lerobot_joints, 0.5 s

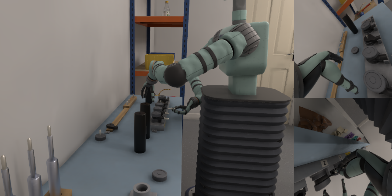R joints 43 43 -111 115 -44 -76 25, 318 -74 51, 99 12 1, -10 90 -42, 1, tips 13 33 104, 18 44 105, 3 50 105. L joints 59 35 -65 102 64 -67 48, 461 -10 128, 0 0 -100, -65 76 0, 81, tips 13 8 104, 18 -87 105, 4 -87 106. Torso joints 286. Base. Camera 283 1220 451, 14 -96 -25, -99 -15 1
{"right_j1.pos": 43.0, "right_j2.pos": 43.5, "right_j3.pos": -111.5, "right_j4.pos": 115.0, "right_j5.pos": -44.0, "right_j6.pos": -75.6, "right_j7.pos": 24.7, "right_grip.pos": 1, "right_thumb_x.pos": 13.1, "right_thumb_y.pos": 33.3, "right_thumb_z.pos": 103.6, "right_index_x.pos": 17.9, "right_index_y.pos": 44.3, "right_index_z.pos": 104.6, "right_middle_x.pos": 2.8, "right_middle_y.pos": 49.7, "right_middle_z.pos": 104.7, "left_j1.pos": 59.5, "left_j2.pos": 34.6, "left_j3.pos": -65.4, "left_j4.pos": 101.7, "left_j5.pos": 64.3, "left_j6.pos": -67.1, "left_j7.pos": 48.1, "left_grip.pos": 100, "left_thumb_x.pos": 12.8, "left_thumb_y.pos": 8.3, "left_thumb_z.pos": 103.9, "left_index_x.pos": 18.2, "left_index_y.pos": -86.6, "left_index_z.pos": 105.1, "left_middle_x.pos": 3.6, "left_middle_y.pos": -86.9, "left_middle_z.pos": 105.7, "t1.pos": 285.6, "forward.pos": 0.0, "left.pos": 0.0, "turn_left.pos": 0.0}

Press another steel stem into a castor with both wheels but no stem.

{"right_j1.pos": 44.0, "right_j2.pos": 43.5, "right_j3.pos": -110.8, "right_j4.pos": 114.3, "right_j5.pos": -43.6, "right_j6.pos": -74.2, "right_j7.pos": 25.0, "right_grip.pos": 1, "right_thumb_x.pos": 13.1, "right_thumb_y.pos": 38.1, "right_thumb_z.pos": 102.2, "right_index_x.pos": 17.5, "right_index_y.pos": 43.5, "right_index_z.pos": 104.1, "right_middle_x.pos": 3.2, "right_middle_y.pos": 46.1, "right_middle_z.pos": 103.1, "left_j1.pos": 59.5, "left_j2.pos": 34.6, "left_j3.pos": -65.4, "left_j4.pos": 101.7, "left_j5.pos": 64.3, "left_j6.pos": -67.1, "left_j7.pos": 48.1, "left_grip.pos": 100, "left_thumb_x.pos": 12.8, "left_thumb_y.pos": 8.6, "left_thumb_z.pos": 104.5, "left_index_x.pos": 18.1, "left_index_y.pos": -86.8, "left_index_z.pos": 105.3, "left_middle_x.pos": 3.7, "left_middle_y.pos": -87.3, "left_middle_z.pos": 105.7, "t1.pos": 285.6, "forward.pos": 0.2, "left.pos": 0.0, "turn_left.pos": 0.0}
